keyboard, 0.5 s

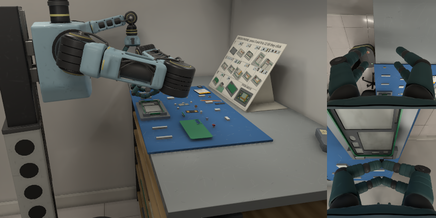R -85 353 1172, -8 88 47, -98 1 -19, 0, tips 19 -7 109, 19 8 109, -19 6 108, -19 -6 108. L -167 263 1529, 1 100 -1, 98 0 19, 58, tips 19 37 131, 19 -38 131, -19 -38 131, -19 37 131. Base. Camera 401, 0 33 94, 100 1 0

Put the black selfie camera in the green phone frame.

R> a1 f5
